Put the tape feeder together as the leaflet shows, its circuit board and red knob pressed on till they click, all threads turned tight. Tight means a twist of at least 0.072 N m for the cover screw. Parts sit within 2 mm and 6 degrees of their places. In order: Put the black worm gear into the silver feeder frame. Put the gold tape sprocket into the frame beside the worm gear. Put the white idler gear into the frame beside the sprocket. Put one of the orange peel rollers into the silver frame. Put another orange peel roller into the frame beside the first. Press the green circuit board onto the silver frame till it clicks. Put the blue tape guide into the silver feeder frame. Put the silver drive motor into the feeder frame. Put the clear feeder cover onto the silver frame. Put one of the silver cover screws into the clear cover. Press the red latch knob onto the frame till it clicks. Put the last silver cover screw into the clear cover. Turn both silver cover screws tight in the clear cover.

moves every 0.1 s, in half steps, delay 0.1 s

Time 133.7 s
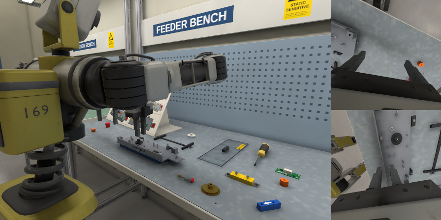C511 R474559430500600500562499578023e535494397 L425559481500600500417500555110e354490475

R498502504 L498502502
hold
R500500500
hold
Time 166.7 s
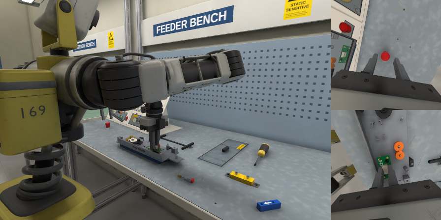C511 R489570425500600500567500574013e542492383 L407569536513598488433500426045e366500480

hold
R500504498
R500508498
R500510498502500502500
R500510500
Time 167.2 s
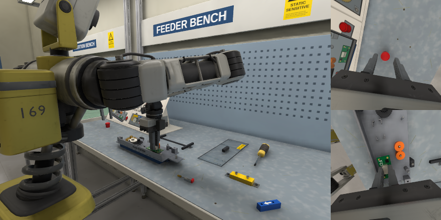C511 R488571425500600500567500574013e542493383 L407569536513598488433500426045e366501480

R500508500
R500508500
R500512500
R500516500
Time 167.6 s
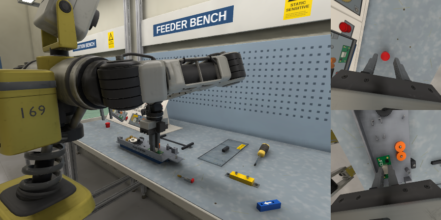C511 R488573425499600501567500574013e543494383 L407569536513598488433500426045e366501480

R500520500
R500526500
hold
R500524500
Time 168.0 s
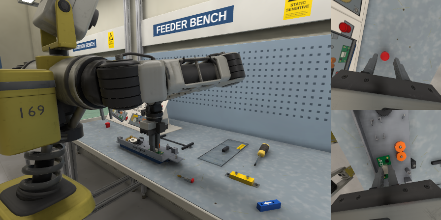C511 R489574425500600501567499574013e543495383 L407569536513598488433500426045e366500481

R500516500
R500506500
R500500500
R500494500
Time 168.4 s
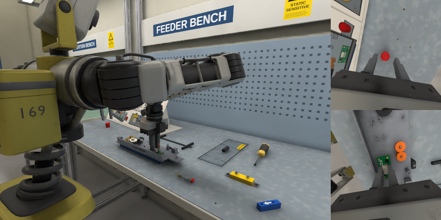C511 R489574425500600501567500574013e543495383 L407569536513598488433500426045e366501481

hold
hold
R500494500500502500510
hold
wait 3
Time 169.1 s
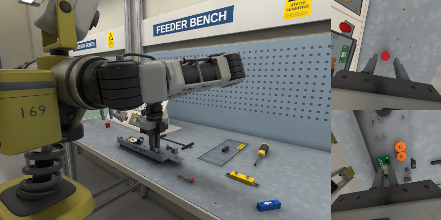C511 R489574425500600501567500574013e543495383 L407569536513598488433500426045e366500480

hold
R500496498498500500500
R502472496
R512448490500496500500e507466476
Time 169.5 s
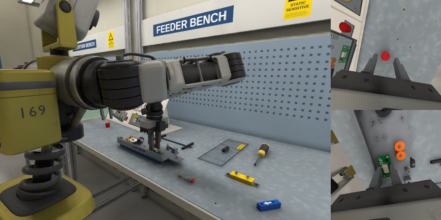C511 R489572425500600500567500574023e543494383 L407569536513598488433500426045e366500480

R543444461500488500500
R574454432500480500500
R593476413500472500500
R599494407498466500504
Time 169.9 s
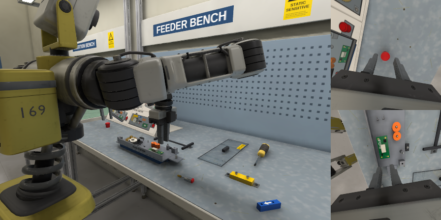C511 R500561414500600501559499581023e548488368 L407569536513598488433500426045e366500481

R601502407498462500500
R603502405498460498500
R603502405498458498500
R603502405498456498503
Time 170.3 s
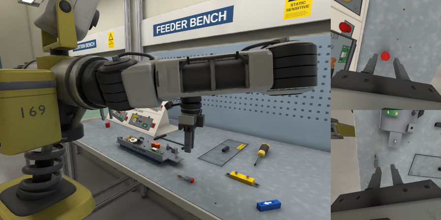C511 R522560394499600501533499594027e550495332 L407569536513598488433500426045e366500481

R603502405498456498500
R603502405498458498500
R603502405498460498500e439544420
R605504405498464498500e446542440
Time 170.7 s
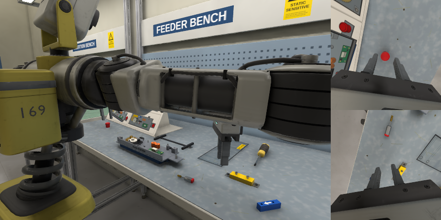C511 R544560374500600501502499600030e539505304 L407569536513598488433500426045e366500481

R599522411498468500500e457530455
R586542419498474498500e467514469
R554556448498486498500e481506483
R523558477498494498500
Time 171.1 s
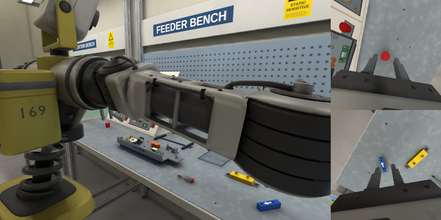C511 R563566356500600501481499598030e529511293 L407569536513598488433500426045e366501480

R508538494
hold
hold
hold
R500516500
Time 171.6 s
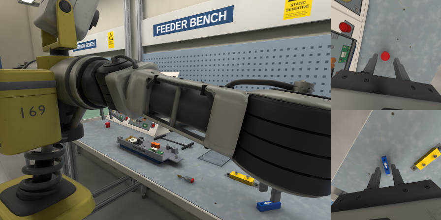C511 R565573354500600500479500598030e528511292 L407569536513598488433500426045e366500480

R502532500
R502534498
R500526498500500500497
R500514500
